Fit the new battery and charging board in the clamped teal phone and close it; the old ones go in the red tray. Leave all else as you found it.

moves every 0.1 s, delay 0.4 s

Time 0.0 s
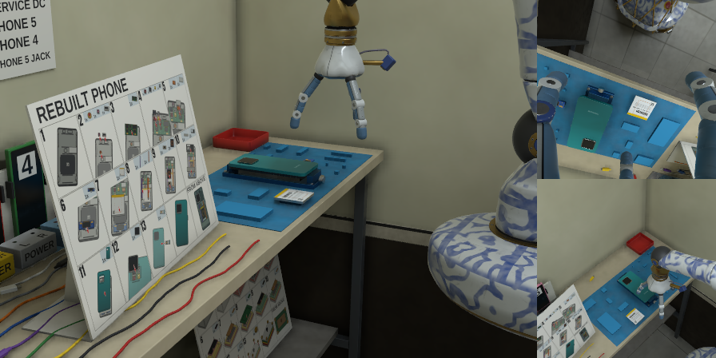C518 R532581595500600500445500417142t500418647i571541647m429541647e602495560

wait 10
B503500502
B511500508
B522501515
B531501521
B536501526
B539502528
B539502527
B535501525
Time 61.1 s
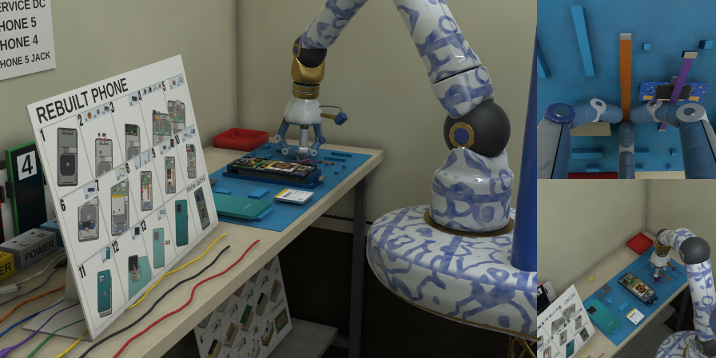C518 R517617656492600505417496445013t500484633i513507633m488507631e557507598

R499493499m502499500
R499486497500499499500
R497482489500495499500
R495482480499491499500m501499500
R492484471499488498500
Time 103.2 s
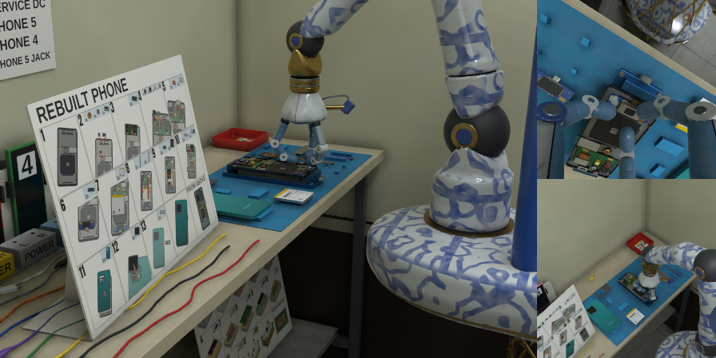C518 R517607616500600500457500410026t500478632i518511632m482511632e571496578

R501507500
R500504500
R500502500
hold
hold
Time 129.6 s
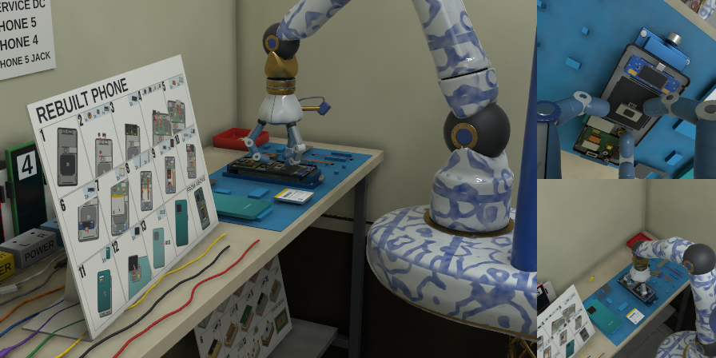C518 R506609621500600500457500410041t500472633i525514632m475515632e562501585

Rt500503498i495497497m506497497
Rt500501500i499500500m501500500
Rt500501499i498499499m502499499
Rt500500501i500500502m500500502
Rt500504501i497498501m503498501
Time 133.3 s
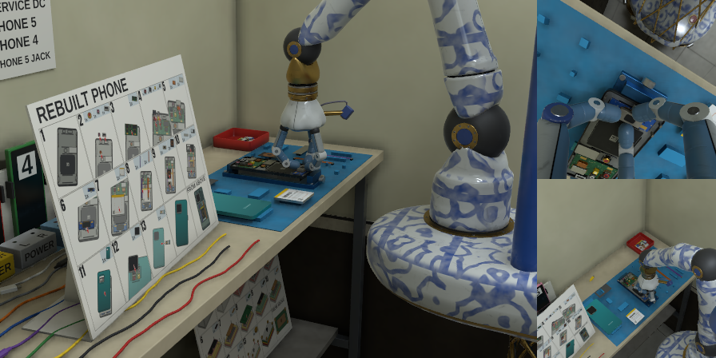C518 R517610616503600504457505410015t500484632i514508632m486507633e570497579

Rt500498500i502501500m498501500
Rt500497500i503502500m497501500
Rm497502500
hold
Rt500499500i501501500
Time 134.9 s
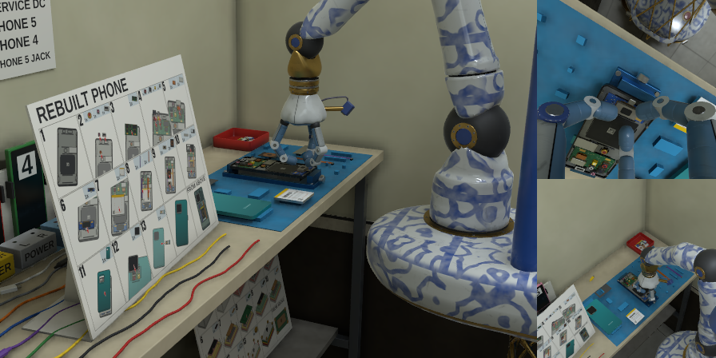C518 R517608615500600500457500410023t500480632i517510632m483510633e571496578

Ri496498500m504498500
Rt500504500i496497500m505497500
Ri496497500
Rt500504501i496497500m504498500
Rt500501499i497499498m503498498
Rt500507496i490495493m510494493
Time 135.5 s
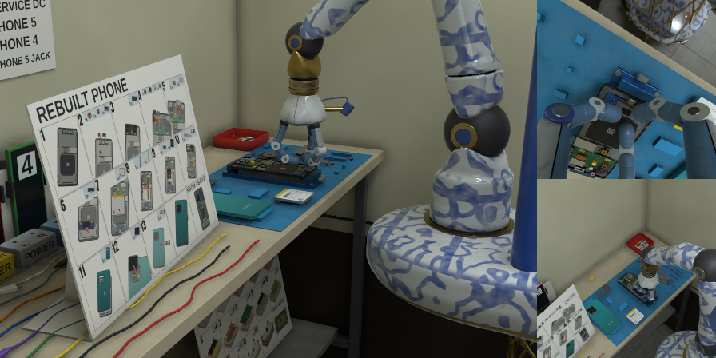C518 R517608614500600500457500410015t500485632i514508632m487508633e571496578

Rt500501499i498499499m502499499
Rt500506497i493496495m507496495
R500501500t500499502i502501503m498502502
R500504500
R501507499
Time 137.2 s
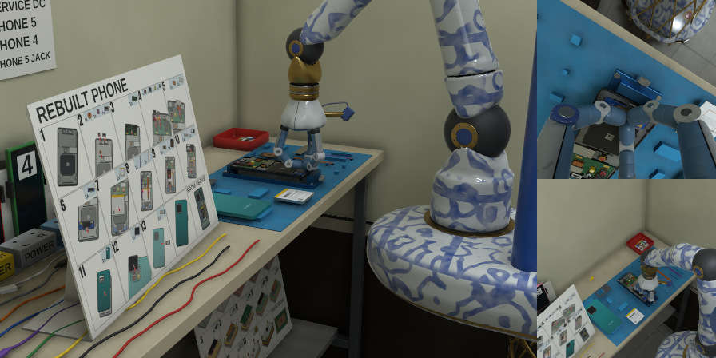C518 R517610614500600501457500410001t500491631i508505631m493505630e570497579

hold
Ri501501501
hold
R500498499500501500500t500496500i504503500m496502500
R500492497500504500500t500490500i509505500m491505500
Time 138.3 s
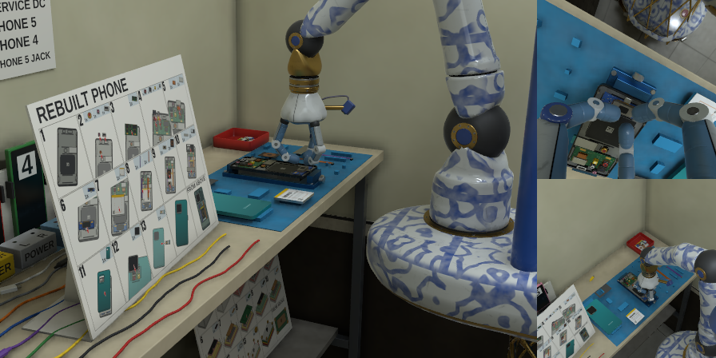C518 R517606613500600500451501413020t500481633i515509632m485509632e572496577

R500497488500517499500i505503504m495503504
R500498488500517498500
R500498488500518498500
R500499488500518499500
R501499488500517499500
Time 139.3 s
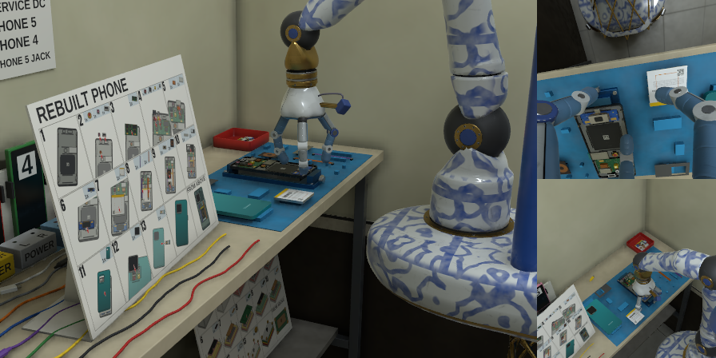C518 R517601600505600500409505460076t500454647i540523646m460523647e576495571

R500502488501517499500
R500502488500517499500
R500502488500517499500
R501503488500517499500
R501504488500518499500
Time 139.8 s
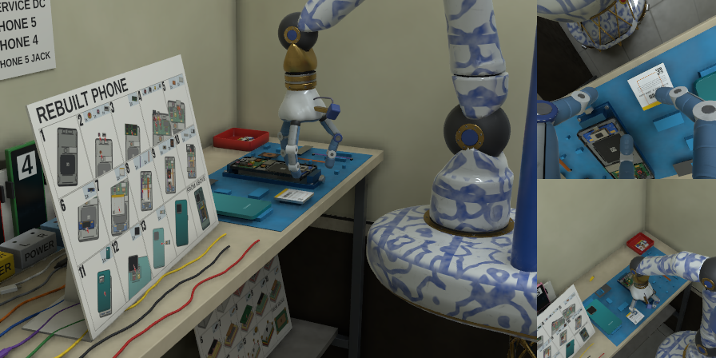C518 R517601594507600500401507491076t500454647i540523646m460523647e577494570

R500506489500518499500
R500508490500516499500
R500509492500512499500
R500509494500507499500
R500505497500503500500
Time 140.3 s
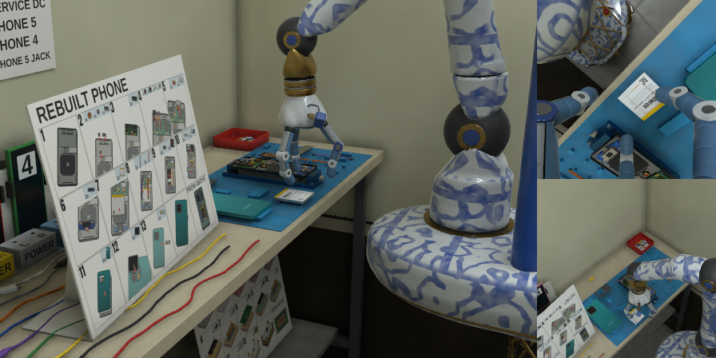C518 R517603587508600498403508524076t500454647i540523646m460523647e576494569

hold
hold
R500500500500500500500
hold
hold
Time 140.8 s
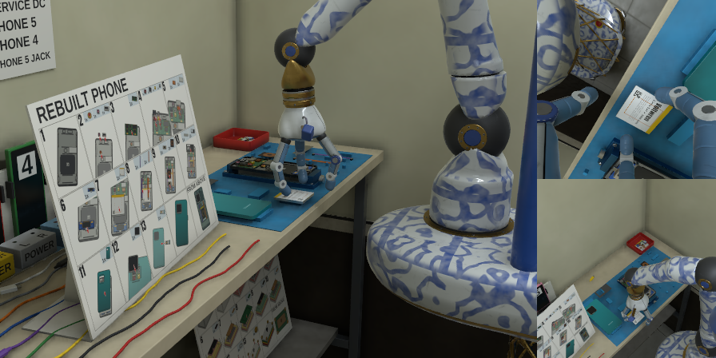C518 R517607583509600496410510542076t500454647i540523646m460523647e573495570

R499505500500501500500
R498509500
R499508500
R500505500
hold
R500501500
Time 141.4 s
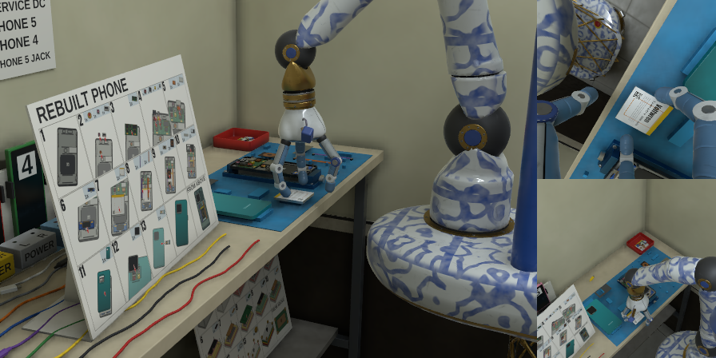C518 R517609583509600496410510543076t500454647i540523646m460523647e573495570

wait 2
Rt500494500i491495500m509495500
Ri490494501m511494501
Ri490494501m511494501
Ri490494500m510494500
Ri489494499m511493499
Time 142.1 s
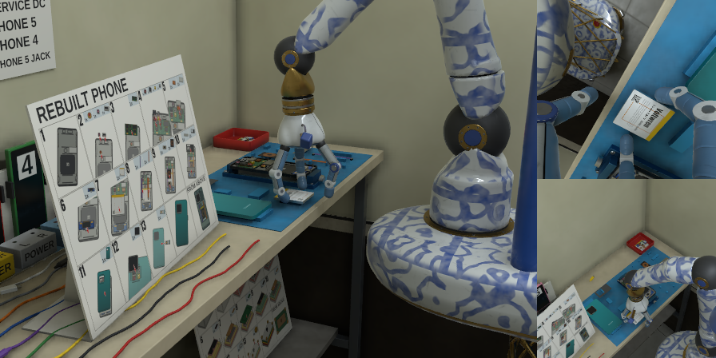C518 R516611583509600496410510543076t500454647i540523646m460523647e571496571

R501501500499500500500i488494498m512493498
R501501500i488496498m511495498
hold
hold
R501499500
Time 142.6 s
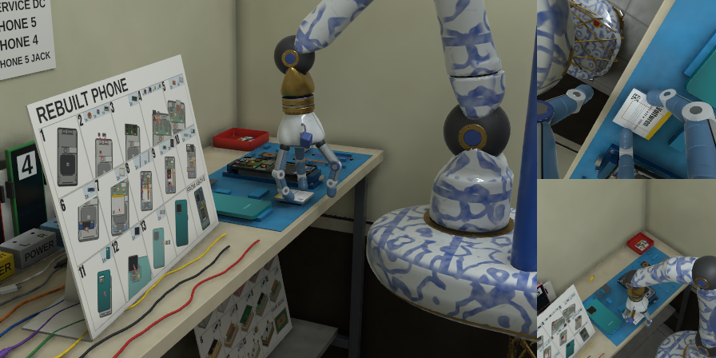C518 R516610583509600497410509543066t500448647i531517648m468517648e571496571

R501497500
R500491502
R499486505
R497484514
R495484524
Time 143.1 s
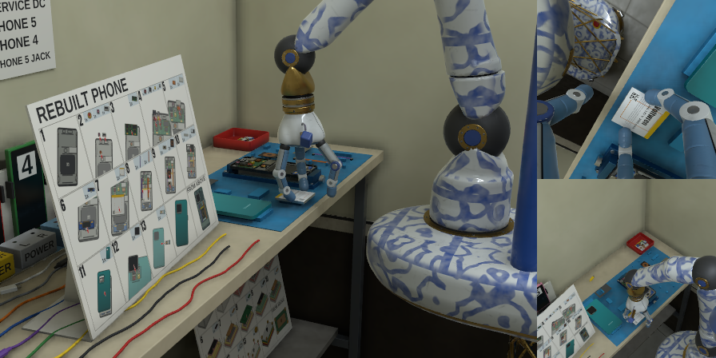C518 R516610583509600496410510543065t500448647i531515648m468515648e571495571

R494486535
R493490542
R492495544
R492498541
R494500535
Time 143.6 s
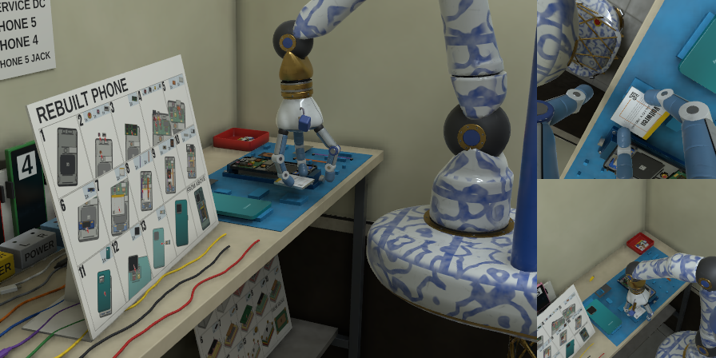C518 R515603589509600495410510543064t500448647i530515648m468514649e574495571

R495502528501500501500
R497504519
R498504512
R499502505
R500501501
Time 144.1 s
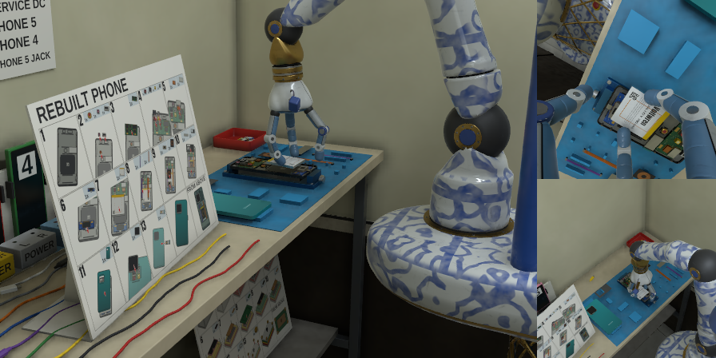C518 R512601611509599495410510543064t500448647i530515648m468514649e567498578

R500500500
hold
R500500500
R500505501498499498500
R500509502496498496500
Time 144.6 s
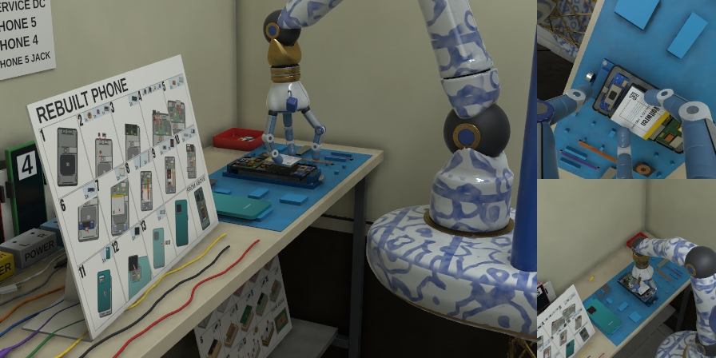C518 R511602617508600496410509543064t500448647i530515648m468514649e565499581

R500509502497498497500
R500506501
R500505500
R500507500
R500510500
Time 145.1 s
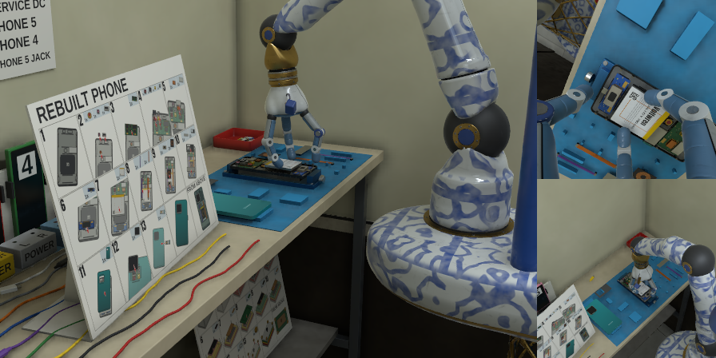C518 R511605618512599492410514541064t500448647i530515648m468514649e562500583

R501511500
R502511499
R502509499i490500499m508501500
R502505499
R502500499
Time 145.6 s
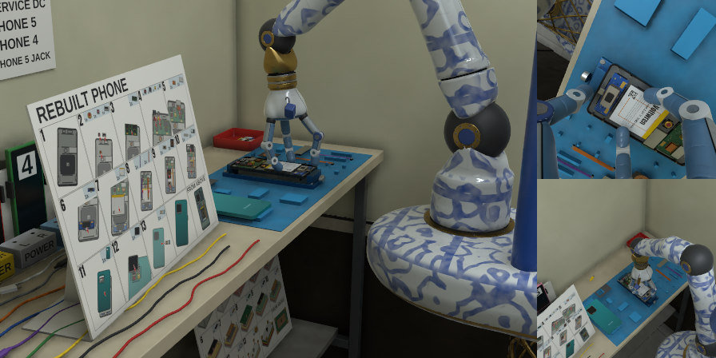C518 R511606618511599493409513540063t500448647i532513648m469512647e561501584

R502500499
hold
hold
Rt500503500i506508498m493509499
Rt500508500
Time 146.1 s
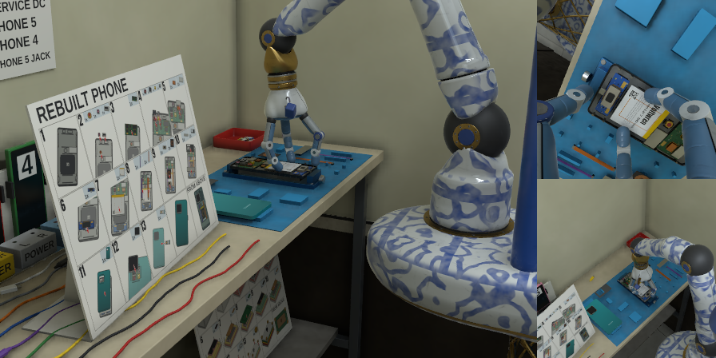C518 R511606618511599493409513540064t500448647i532514649m469513648e561501584

R500501500499500500500t500512495m493508499
Rt500503500i499500498m500501498
Rt500510499i484491491m514492491
Rt500518497i473484484m525486484
Rt500526492i470483480m529483480
Rt500520493i481489487m521489486
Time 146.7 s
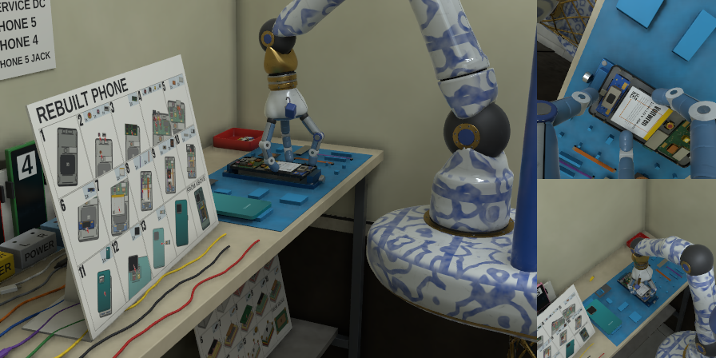C518 R511606618512599492409514540067t500458645i537521647m466520647e561501584

Rt500487499i521512508m480512508
Ri525515511m475515511
Ri524514510m476514510
Rt500494499
Rt500498500
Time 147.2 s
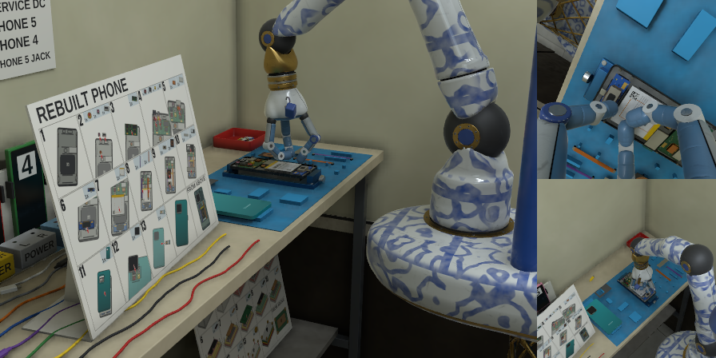C518 R511606618512599492410514540007t500482639i507504629m493503629e561501584

hold
Rt500501500m499501500
Rt500501499
R500499500t500499500
R500492502500499500500t500499500
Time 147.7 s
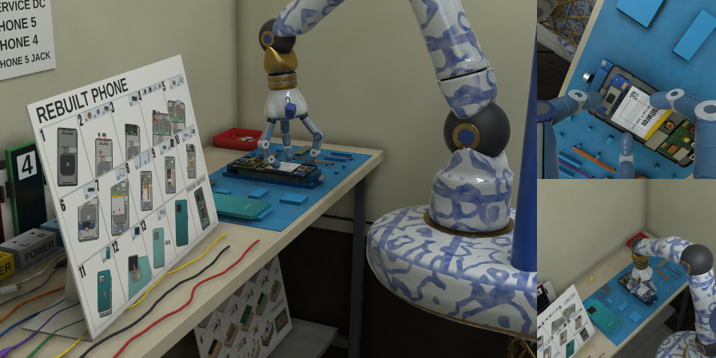C518 R511606618512599492410514540060t500461641i533519641m467519641e561501584

R499486505500497500500
R496484512500492501500
R494486519500486502500
R493490523500483503500
R493494524501483503500
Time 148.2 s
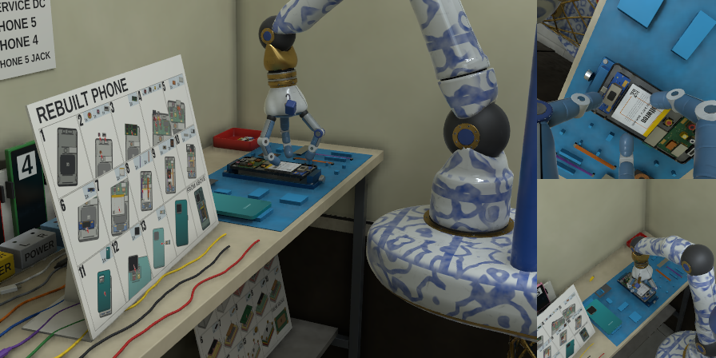C518 R511604618512599492409514539061t500461641i533519641m466520641e561501584

R493497524501483502500
R493498524500483502500
R493500524500483503500
R493502524501483503500
R493503524501483503500
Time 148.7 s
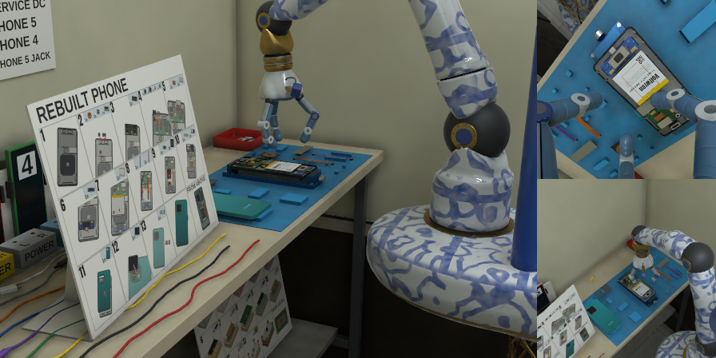C518 R508598629509599495401510513061t500461641i533519641m466520641e561502587

R493504525501483503500
R493506525501483503500
R493508524501483503500
R492511524501483503500
R493515524500484503500
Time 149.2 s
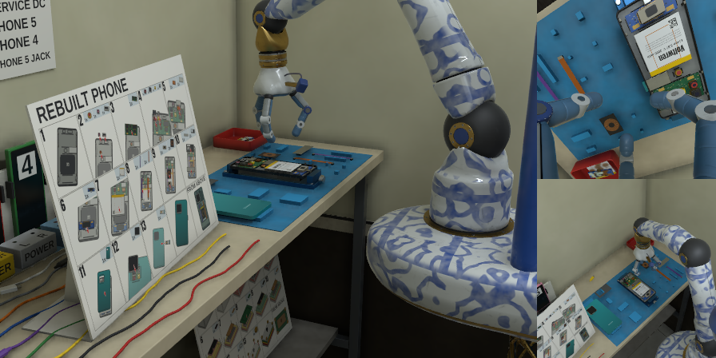C518 R504599643506600498402506481061t500461641i533519641m466520641e558505594

R494521521500486503500
R496523516501488503500
R497520510501493502500
R499515504501497501500
R500508501
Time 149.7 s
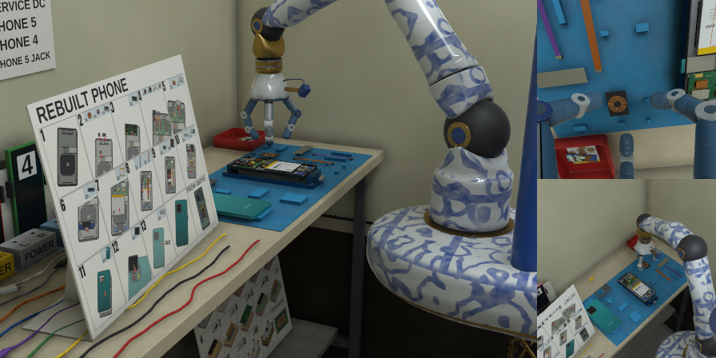C518 R500605656502600499412501452061t500461641i533519641m466520641e555511604

R500502499500500500500
hold
R500500500
Rt500502498i498499497m502498497
Rt500505494i496498494m504497494
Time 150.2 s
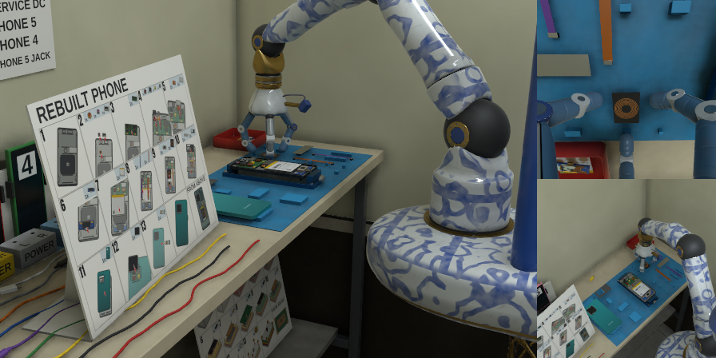C518 R500613660500600501417500444061t500461641i533519641m466520641e553516609

Ri496498494m504497494
Ri496498494m504498494
Ri496498497m504498497
Rt500501499i497498498
Rt500502498
Rt500503498
Rt500502500
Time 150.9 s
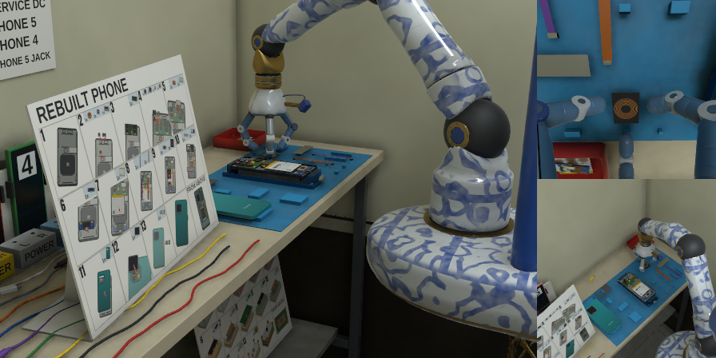C518 R500613659500600500417500444051t500466635i529517634m471516634e553516609

Rt500503500i494496497m506496497
R500500500t500501500i499500500m501500500
R500503500t500502498i496498498m504498498
R501507499500499501500t500500499i503502501m498502501
R501507499m498501501
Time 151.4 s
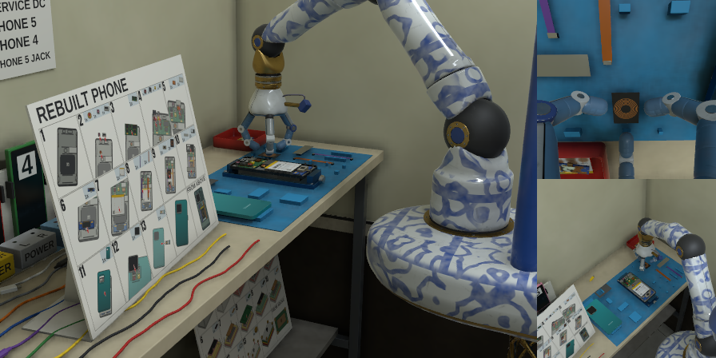C518 R500613659500600500417500444045t500469633i526515633m474515633e553516609

R500504500
hold
hold
hold
Rt500506500i496498500m504498500
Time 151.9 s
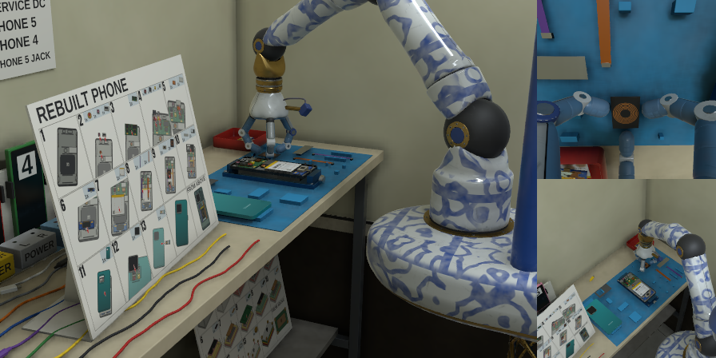C518 R500616659499600500418499443041t500470632i524514632m476514632e553516609

hold
Rm504498500
Rt500503500i496498500m503498500
Rt500499500i499499500m502499499
Rt500499500
Rt500500499i499499500m502499499
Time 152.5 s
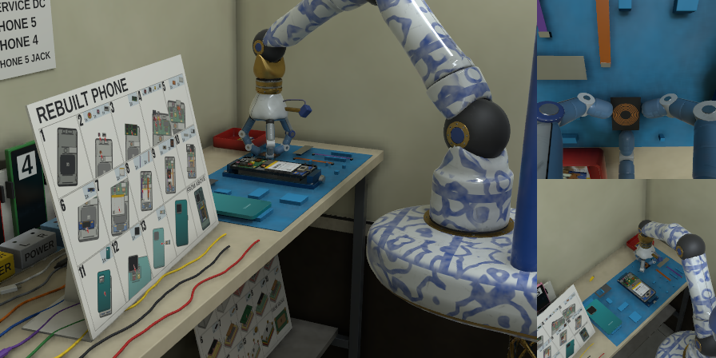C518 R500616659499600500418499443035t500475632i523513632m478513632e553516609

Rt500501500
R501499500
R501497500
R500493499t500501500
R500487496m502499500
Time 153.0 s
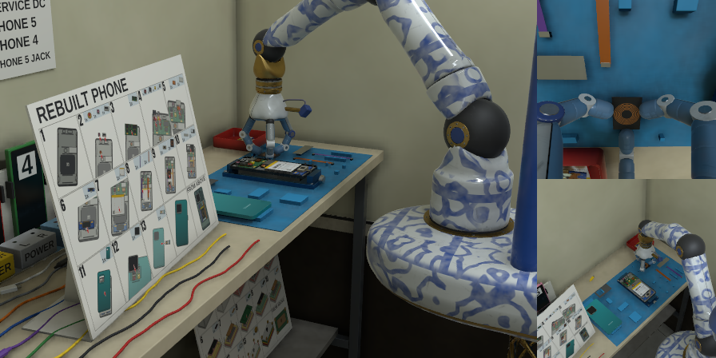C518 R500616659499600500418499443032t500476632i521512632m480512632e553516609

R502483488
R505481477
R507483465i498499499
R509487455
R510492450500501499500
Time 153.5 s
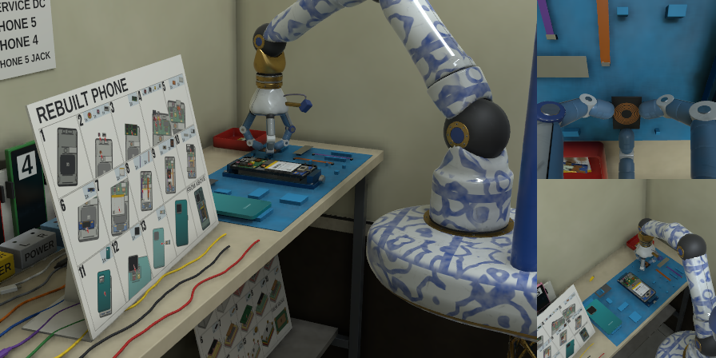C518 R500612658499600500418499443031t500476632i521512632m480511632e554515608

R510496449t500502499
R509499454500500500500
R507501462
R506503471
R504504481
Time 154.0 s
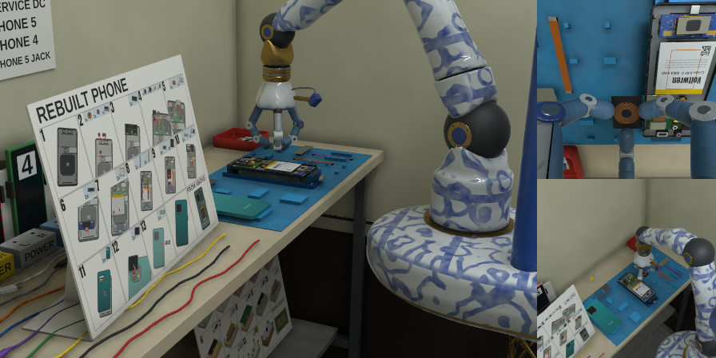C518 R504605636499600501417500444030t500476632i520512632m481511632e561504594

R502503489
hold
R500501499
hold
hold
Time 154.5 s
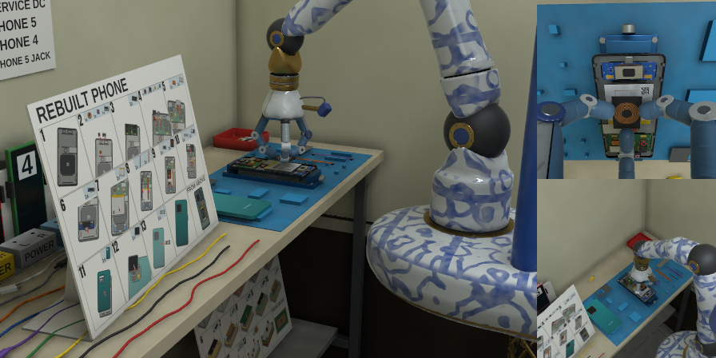C518 R507607620498600502417499444030t500477632i520512632m481511632e566499585

R499504501499499499500
R498508502
R498508502
R500505501
hold
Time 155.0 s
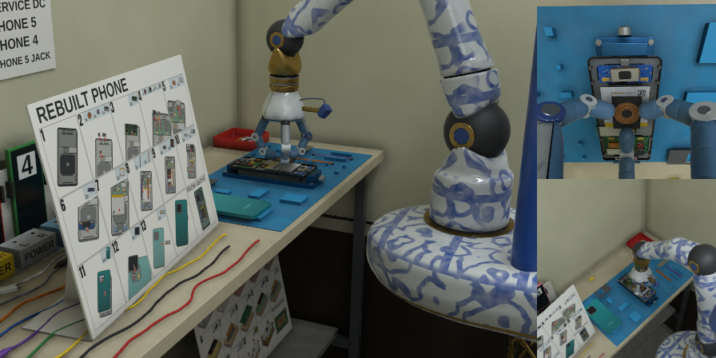C518 R507607619499600501418499443030t500477632i520512632m481511632e566499584

hold
R500500500
hold
Rt500501500
Ri499500500
Rt500499500i501500500m499500500
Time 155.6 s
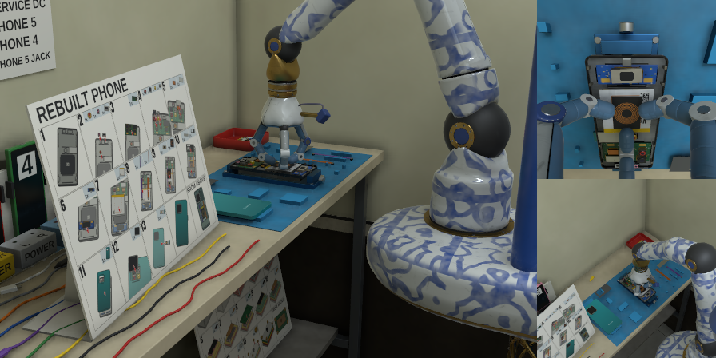C518 R506610620499600500418500443030t500477632i520512632m481511632e564500586

Rt500498500i501501500m499501500
Rt500497500i502501500m498501500
Rt500497500i503502500m497502500
Rt500497500m496502500
R500500500i502501500
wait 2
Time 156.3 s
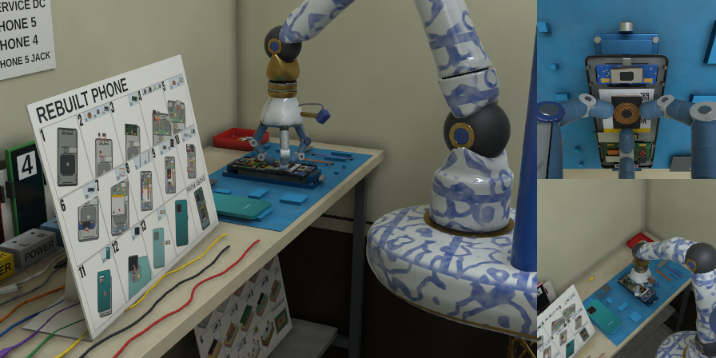C518 R506610620499600500418500443032t500475632i521513632m480512632e564500586

R500499500
R500495500
R500491500
R502494499500500499500
R503499498500501499500
hold
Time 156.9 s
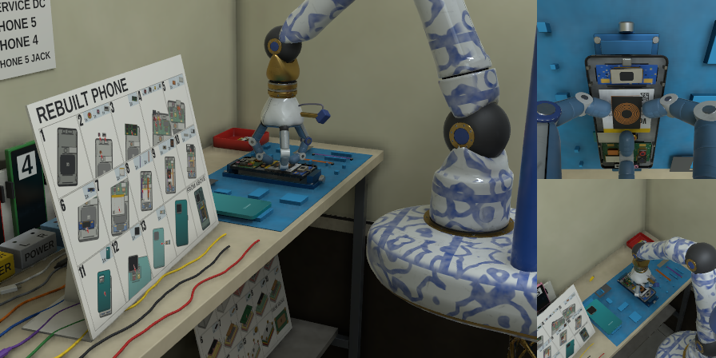C518 R506610620499600500418500443039t500472632i524514632m477514632e564500586

hold
hold
Rt500506500i496497500m504497500
Ri491494500m509495500
hold
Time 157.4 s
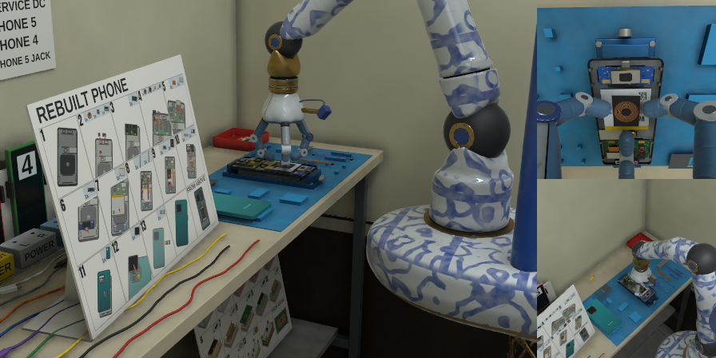C518 R507608619500600500417500444039t500472632i524514632m476514632e565500585

Rt500503500i496498500m504498500
Rt500502500i498499500m502499500
Rt500502500m501499500
Rt500503500i499499500
Rt500501500i497498499m503498499
Rt500506496i491495494m509495494
